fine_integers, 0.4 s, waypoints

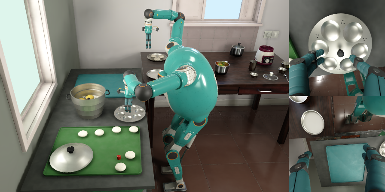R 245 -365 331, 0 0 -100, 0 100 0, 126, tips 0 -75 146, 12 74 147, -12 74 147. L 390 156 65, -1 0 -100, -21 -98 0, 64, tips 0 41 145, 12 -40 147, -12 -40 147. Base. Camera 369 1680 1046, -4 -86 -51, -100 4 2
24499,-36511,33112,-7,31415,14,12610,0,-7490,14558,1152,7364,14673,-1152,7364,14674,38962,15640,6489,-31222,3387,91,6425,0,4120,14529,1151,-4040,14689,-1152,-3989,14655,0,0,0

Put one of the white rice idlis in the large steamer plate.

24476,-36477,33126,-7,31414,7,12610,0,-7487,14560,1152,7360,14675,-1151,7360,14675,37632,23232,8186,-31278,2004,117,6528,0,4092,14509,1152,-4089,14691,-1151,-4029,14658,-2,4,3
